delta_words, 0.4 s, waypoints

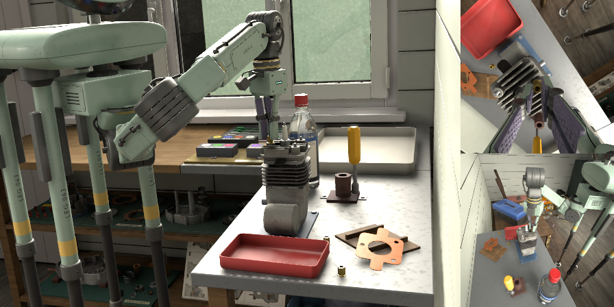R 73 301 1294, 0 100 0, -55 0 84, 12. Base. Camera 536, -2 26 97, 100 8 0

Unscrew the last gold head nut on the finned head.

R left 2 away 1 ccw 53 close 12 B500500500
